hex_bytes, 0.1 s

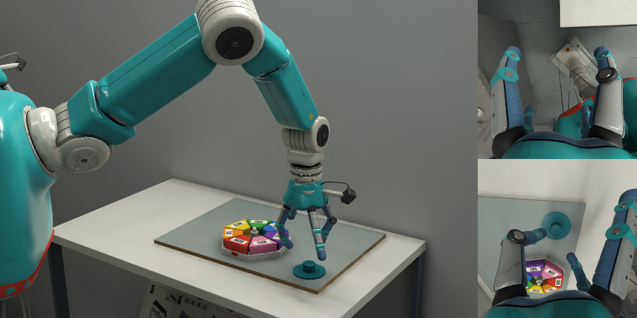R 112 545 1167, 0 100 0, -98 0 -21, 49, tips 0 -31 123, 96 0 109, 0 31 124, -96 0 108. L -530 339 1356, 0 100 0, 100 0 10, 126, tips 0 73 123, 73 0 123, 0 -73 123, -73 0 123. Base. Camera 621, -1 31 95, 100 3 0

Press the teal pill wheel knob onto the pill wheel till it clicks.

8037FE83F8008008009D8800800800800800800800800800800800800800800800800800800000800800800800800800800800800800800800800800800
